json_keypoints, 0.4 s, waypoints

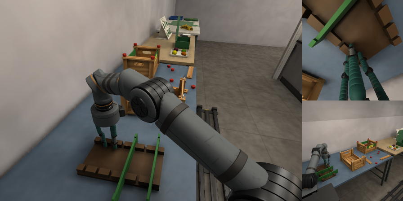R 655 -267 809, -1 0 -100, -5 100 0, 36. Base. Camera 394 154 1361, 17 -81 -56, -97 -23 3
{"arm": {"points": [656.2, -267.1, 929.3, 656.1, -294.4, 809.2, 653.1, -238.8, 809.5]}, "base": [0.0, 0.0, 0.000]}

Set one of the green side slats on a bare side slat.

{"arm": {"points": [656.6, -267.9, 929.4, 658.7, -305.7, 809.4, 654.0, -230.2, 809.4]}, "base": [0.0, -0.2, 0.000]}
